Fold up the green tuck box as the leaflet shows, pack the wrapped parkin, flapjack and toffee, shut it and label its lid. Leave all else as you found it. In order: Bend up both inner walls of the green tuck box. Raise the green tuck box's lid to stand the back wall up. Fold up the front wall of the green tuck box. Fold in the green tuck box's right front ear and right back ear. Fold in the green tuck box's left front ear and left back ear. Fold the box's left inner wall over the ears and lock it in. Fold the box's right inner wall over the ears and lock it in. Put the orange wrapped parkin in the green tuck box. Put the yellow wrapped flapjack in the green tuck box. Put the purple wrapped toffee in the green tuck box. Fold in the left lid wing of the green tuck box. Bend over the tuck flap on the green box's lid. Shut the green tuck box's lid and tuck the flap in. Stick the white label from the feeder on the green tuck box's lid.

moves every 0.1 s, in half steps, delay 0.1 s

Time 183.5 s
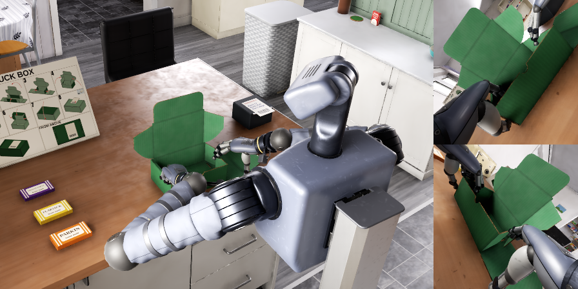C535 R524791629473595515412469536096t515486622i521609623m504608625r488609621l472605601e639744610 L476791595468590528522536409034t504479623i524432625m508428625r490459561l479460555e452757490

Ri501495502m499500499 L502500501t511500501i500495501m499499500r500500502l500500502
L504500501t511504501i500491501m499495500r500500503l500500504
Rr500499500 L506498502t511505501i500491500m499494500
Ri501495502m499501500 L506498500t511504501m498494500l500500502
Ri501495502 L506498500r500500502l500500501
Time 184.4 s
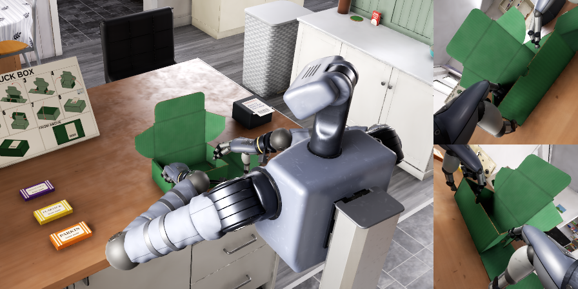C535 R524791629473595515412469536096t515486622i521607624m504608624r488607621l472605601e639744609 L478787595468590528523536410049t516485625i524422625m506420625r490460567l478461560e453757493

Rr500502499 L505446504499502497500r500500499
Ri500497501 L507448511498502495500m501501500
Rm500499500 L511462529491504488500
L519478552485510477500
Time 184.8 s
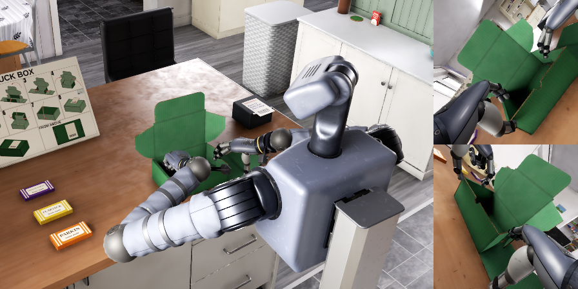C535 R524791629473595515412469536096t515486622i521606624m504609624r487608621l472605601e639744609 L479776597471592527523534409049t515485625i524422625m506421625r490460566l478461560e451753498

Ri500498501 L524488568479512469500e504474570
L526492574478512466500
L522494557484510473500
Ri501497501 L511498528
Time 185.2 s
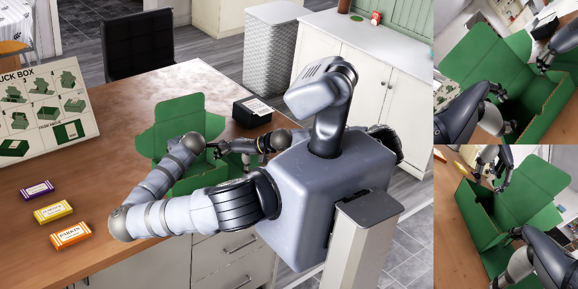C535 R524792629473595515412469536096t515486622i521607624m504608624r487609621l472605601e639744610 L485774611494599514521515403048t515485625i524422625m506421625r490460566l478461560e454749513

Rm500500501
hold
Ri501500500r501500500
L500500500
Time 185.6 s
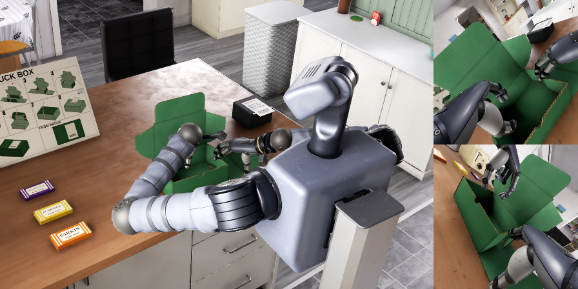C535 R524791629473595515412469536096t515486622i521605624m504608625r487609621l472605601e639744610 L486773612497599514520514403048t515485625i524422625m506421625r490460566l478461560e454749513

Ri501501499 L500502500t500495500i500504500m500504500
Ri501501499 L503512499500502500500t500488500i500512500m500512500
L503524497500504500500t500488500m500512500
Ri501502498m500499499 L503530497t500488500i500512500m500512500
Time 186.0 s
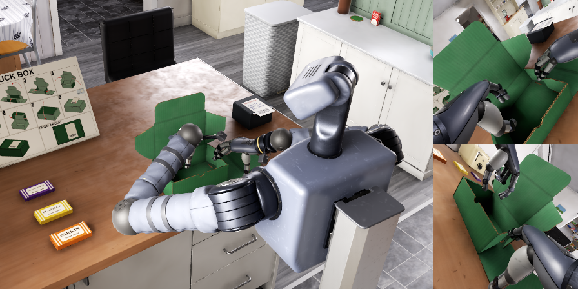C535 R524791629473595515412469535096t515486622i521606624m504608625r488609621l472605601e639744610 L486775612497599514519514403034t515478625i524429625m507428626r490460566l478461560e454750512

Ri501503498 L503530499500502500500t501490497i499504499m500505498r500500499l500500499
Ri501504497 L503530499500504500500t500498500i500502500m500503500l501500500
Ri501505497 L503532499t500493498i500504499m500505499
Ri501505497m499500500r500499501 L503542499t501481493i499511497m499511496r500500498l500500498
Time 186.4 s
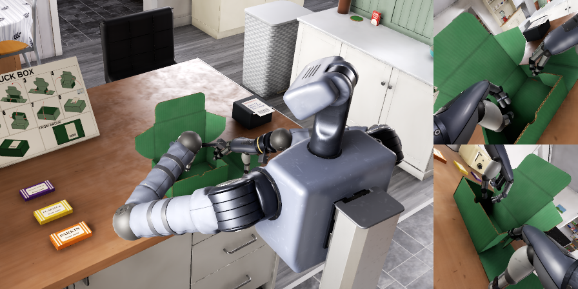C535 R524792629473595515412469536096t515486622i521608623m505607624r488609621l472605601e639744610 L487782612497599514517514402017t516468624i523436625m506436625r490460566l479461559e455752510

Ri501506496 L503550499t500499500i500501500m500501500r500499500l500501500
Ri501506496 L501552498t501492497i499504499m500504498r500499499l500500499
Ri501506496m499500500 L500550500t499512504i501495502m500494503r500500501l500500501
Ri501505496 L500540500m500496502l500500501
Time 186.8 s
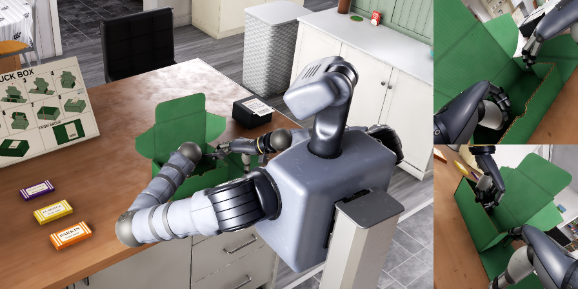C535 R524792629473595515412469535096t515486622i522611622m504608624r487608621l472605601e639744610 L487792611497599513517514402002t516459621i523442624m506443623r490459565l479461558e458757508

Ri500505496r500500499 L500530500
Ri499497501m500500501 L500524500
Ri499494503 L500522500
Ri499493504m500500501r501501500 L499524497498500499500t501502501
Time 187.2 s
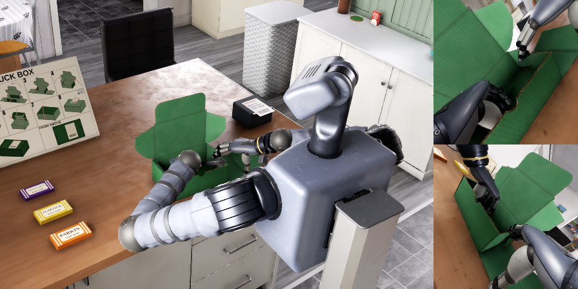C535 R525792629473595515412469535096t515486622i522613620m504608625r487608621l472605601e639744610 L487797612497599514516515402014t514467624i524438625m506438625r490460566l479461559e459758508

hold
hold
Lt502505502
Rm500500499 Lt502505502
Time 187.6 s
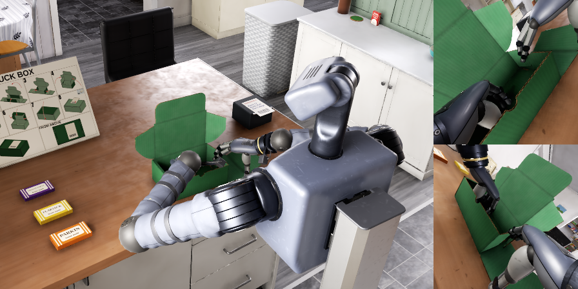C535 R525792628473595516412469535096t515486622i521608623m504608625r488608621l472605601e639744610 L487797611498599514516514402013t514466624i524438625m506438625r490460566l479461559e459758508

Rr500499500 Lt502506502
Rt500501501i501499501m501499500r500478501l501492504 L497524501
Ri502498501r501447487l503463506 Lt503507502
Rt500502501m502499501r502436458l507438486
Ri502498501r502458449l506445458 Lt503507502
Rm501499500r502485463l505473454 Lt503508502
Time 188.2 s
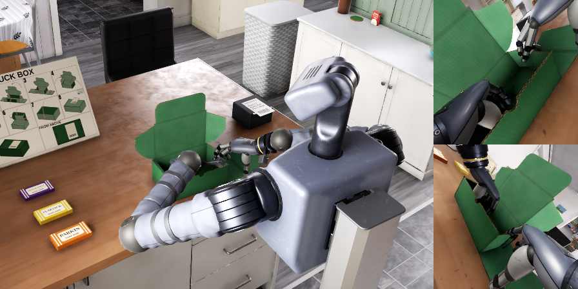C535 R525792628473595515412469535096t515487623i523605624m506607625r489545595l476552600e639744610 L487797612498599514516514402014t514467624i524438625m506438625r490460566l479461559e459758508

Rr501498486l501495474
Rr500500498
R497500503t500504501i500496501m500496500r500500495l500500497 Lt503508502
R497488503t500511501i500488501m500487500r500501496
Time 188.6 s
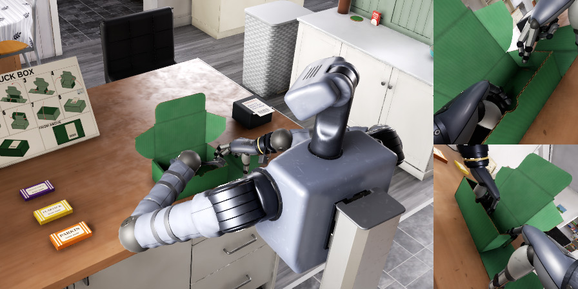C535 R525792628473595515412469535096t515488623i524606624m506606625r490540570l479538563e639744610 L487797612498599514516514402014t514467624i524438625m506438625r490460566l479461559e459758508

R497474503i500488501m500487500 Lt504509503
R499468504t500512500i500489500m500488500
R499468504t500506501i500499500m500498500r500500499l500500499
R499470504t500503500i500499500m500497500
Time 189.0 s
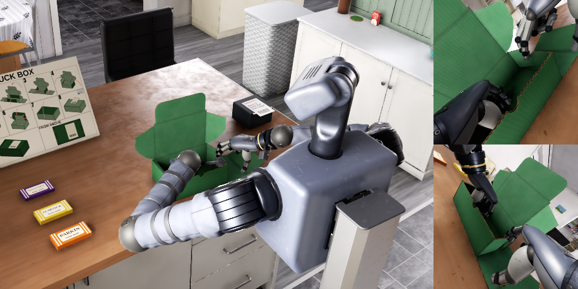C535 R524786628473595516412469535075t515501624i523591626m506591625r490540566l479539560e639741611 L487797612498599514516514402015t515468625i524438625m506438625r490460566l479461559e459758508

R504472508t500506500i500498500m500497500
R518474515t500514500i500493500m500493500r500500498l500501498 Lt504510501
R535480521t499500500i500501500m500499500r500500501l501500500
R544482527i500501500r500500501 Lt503510501
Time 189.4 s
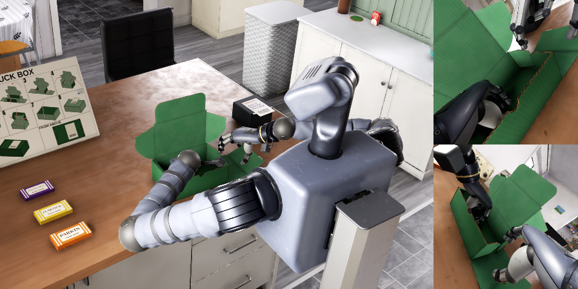C535 R527780630473595516412469535061t515511625i523588626m506587625r490540565l478539558e643737611 L487797612498599514516514402015t515468625i524438625m506438625r490460566l479461559e459758508

R542484526l500500501
R525492518
R508500507i500499500
hold
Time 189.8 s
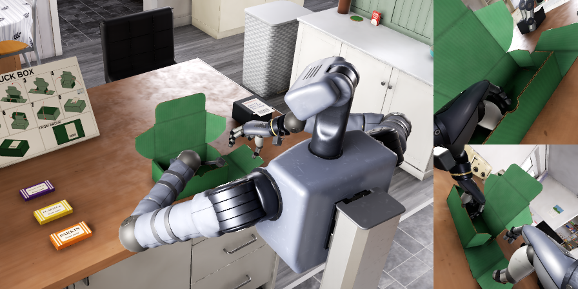C535 R535777633473595515412469535070t515504625i523590626m506589625r490540566l478539559e649733610 L487797612498599514516514402015t515468624i524438625m506438625r490460566l479461559e459758508

hold
R499502504
Lt503510503
R498504506
R497504508
hold
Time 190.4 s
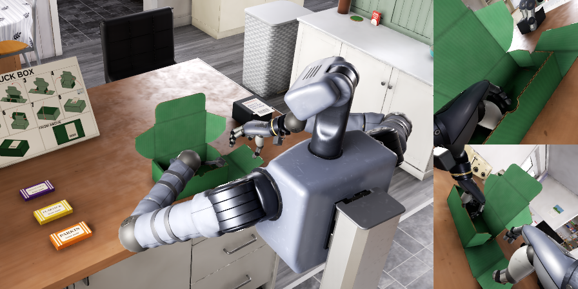C535 R535777634473595515412469535070t515504625i523589626m506589625r490540566l478539559e648733610 L487797612498599514516514402015t515468625i524438625m506438625r490460566l479461559e459758508

Lt503511502
hold
hold
R484532522
R467560537
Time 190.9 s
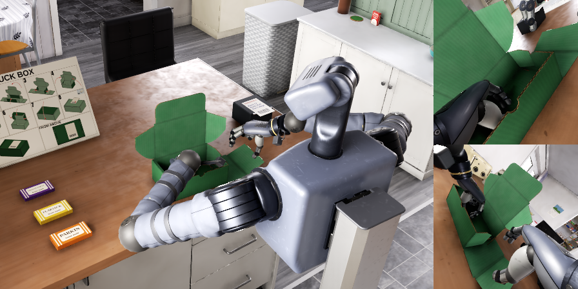C535 R534779635473595516412469535070t515504625i523589626m506589625r490540566l478539559e647734611 L487797612498599514516514402015t515468625i524438625m506438625r490460566l479461559e459758508

R466566530
R471554515
R471534498 Lt503511501
R468514488e473514505
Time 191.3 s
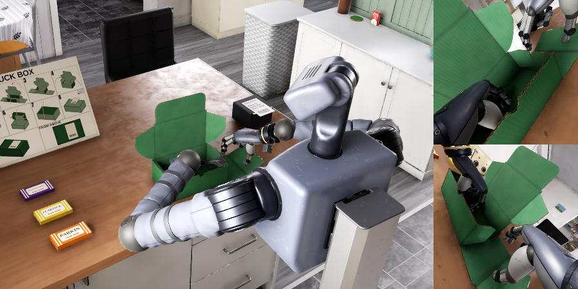C535 R527790638473595515412470535070t515504625i523589626m506589625r490540566l478539559e640740611 L487797612498599514516514402016t515469625i524438625m506438625r490460566l479461559e459758508

R465504485 Le500502494
R465502485
R468504484
R471502487
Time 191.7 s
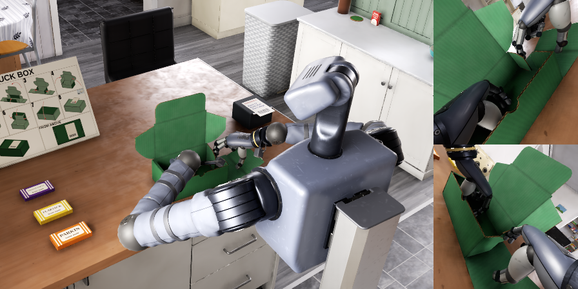C535 R520791635473595515412469535070t515504625i523589626m506589625r490540566l478539559e634743612 L487797612498599514516514402016t515469624i524438625m506438625r490460566l479461559e458757508

R473502488 Lt503511503
R476502491
R485502495i501501499
R493502502
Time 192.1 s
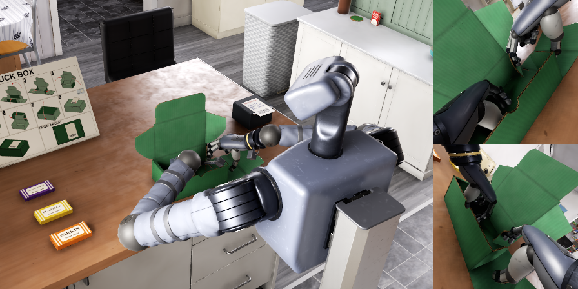C535 R515791632473595515412469536070t515504625i524589626m506589625r490540566l478539559e630745612 L487797612498599514516514402015t515468624i524438625m506438625r490460566l479461559e458757508

R497502503
R497502503
hold
Ri499500501m501501501
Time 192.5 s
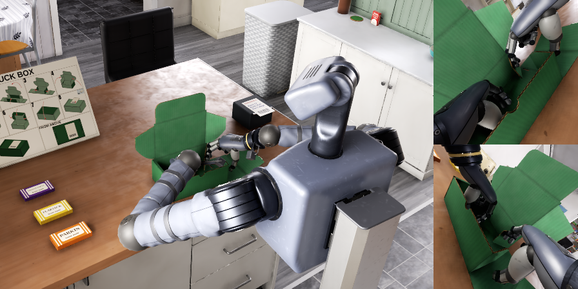C535 R515791632473595515412469536070t515504625i524590625m506589625r490540566l478539559e629745612 L487797612498599514516514402016t515469624i524438625m506438625r490460566l479461559e458757508

hold
Rm501502500
R501502504t500503500i500496500m500496500
R517500512t500511500i500490500m500488500
R536498524i500490500m500488500
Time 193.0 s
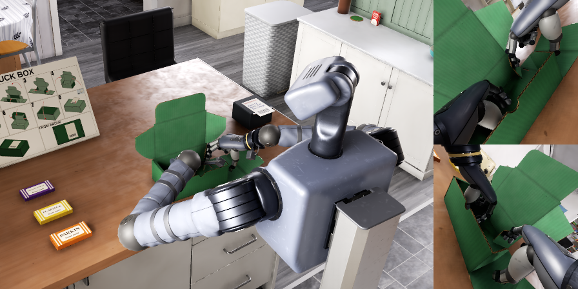C535 R516790632473595515412469535067t515506625i523588626m507587626r490540566l478539559e631744612 L487797612498599514516514402015t515468624i524438625m506438625r490460566l479461559e458757508

R551494529t500510500i500489500m500488500 L501522496
R558486528t500509500i500495500 L501516498
R570474525498498499500t500502500i500494500 L501506498t503512502
R575464521498494499500t500503500 L501496496
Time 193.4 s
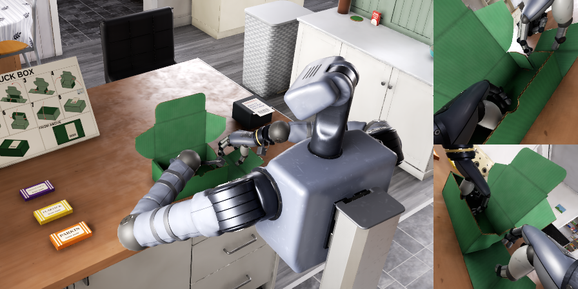C535 R527788638473595515412469535041t515518625i523576626m507573626r490540566l478539559e642738611 L487797612498599514516514402016t515469625i524438625m506438625r490460566l479461559e458757508

R563468521498486499500m500498499 L499492497
R545476523499478497500t501509498i500496499m500496498r500500498l501500499 L497492501t501505501
R532484529497474497500t500502500i500499500m500500499r499500500l501500500 L496494505t498494499
R523488530496474499500m500501500 L496498505t497490499
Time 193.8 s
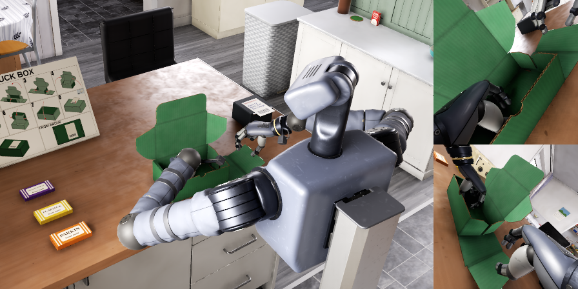C535 R540782642473596511408471525032t515523624i523571625m506570624r490540565l479539559e650725612 L487795612498599513517513402026t518479626i524438625m506438625r490460566l479461559e458757508

R518490528496472499500m500502501r500500501l500500501e497500501 L496498505t497491498
R518492526496470499500t500499500e492522499 L497498503
R519494524496466499500e483532500 L499500504
R519496524497462501500 L499504504t500499500
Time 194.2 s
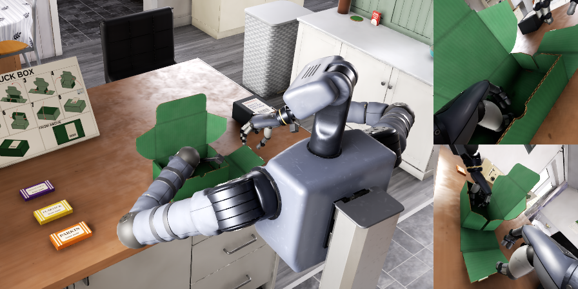C535 R544780649472596503404472506036t515521625i523572626m507572625r490540566l479539560e649728612 L486795613498599513517514402016t515469624i524438625m506438625r490460566l479461559e458757509

R515504516497468501500 L499508504
R510514508499476504500 L497512501
R508520503499482504500 L498510499
R508522501499484504500 L501510498
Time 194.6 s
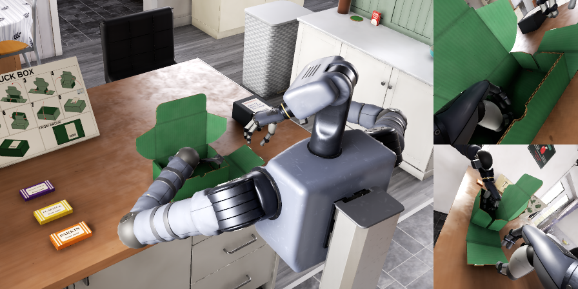C535 R547781651471595495406470486036t515521624i523572626m507572625r490540566l479539560e644732612 L486796614498599513517513402016t515469625i524438625m506438625r490460566l479461559e458757509

R508522501501482504500 L501512498
R508522503501482504500 L500516500
R506522502499484504500 L499520502
R505522504499484504500 L499524502t501502500
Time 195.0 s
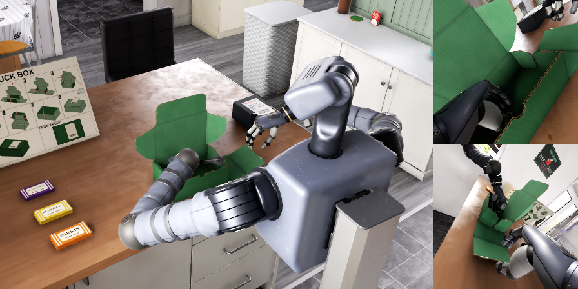C535 R549785651468594491409467474036t515521624i523572626m507572625r490540566l479539560e640736613 L486797613498599514516514402015t514468624i524438625m506438625r490460566l479461559e458757509

R503516503499488502500 L498526499
R501508504
L497524501
Lt502503502
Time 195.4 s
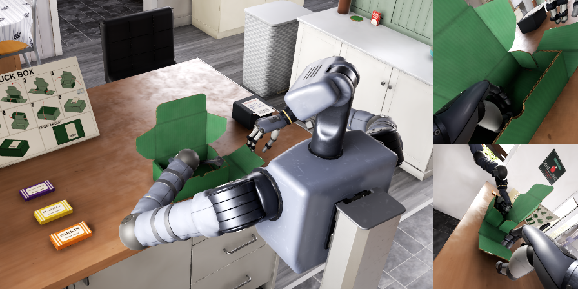C535 R550787651468594489412466468036t515521624i523572626m507572625r490540566l479539560e638737613 L486797613498599514516514402014t514467623i524438625m506438625r490460566l479461559e458757509

R496502505498502499500
R490484511489514494500 Lt502504502
R479462518480530486500
R473448520473540482500
R472446519471544481500e499460515 Lt503504502
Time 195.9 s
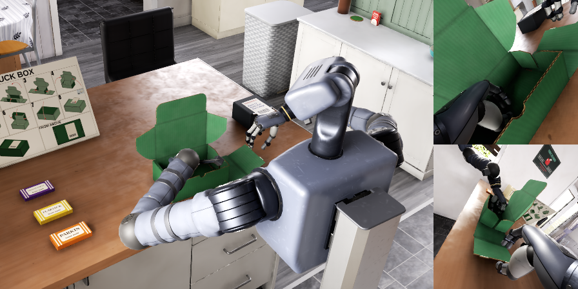C535 R547782652472595484406469484036t515521624i523572626m507572625r490540566l479539560e638733614 L486797613498599514516514402015t514468624i524438625m506438625r490460566l479461559e458757509

R471446521473544482500e494456517
R470446523473542482500e488456517 Lt503505502
R471446521472542483500
R469446521472542483500
